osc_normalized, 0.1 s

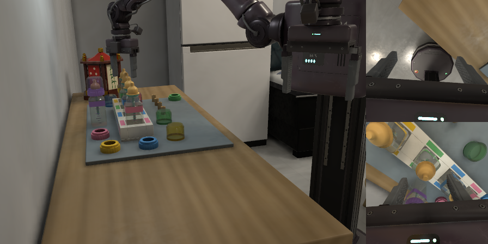R 352 -624 179, 1 0 -100, -16 99 0, 73. L 501 103 230, 0 0 -100, 0 -100 0, 110. Base. Camera 1180 332 384, -73 -61 -30, -63 77 -3

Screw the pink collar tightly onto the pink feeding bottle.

[0.099, 0.041, 0.059, -0.006, 0.000, 0.166, -0.32, 0.000, 0.000, 0.000, 0.000, 0.000, 0.000, -1.00, 0.000, 0.000, 0.000]
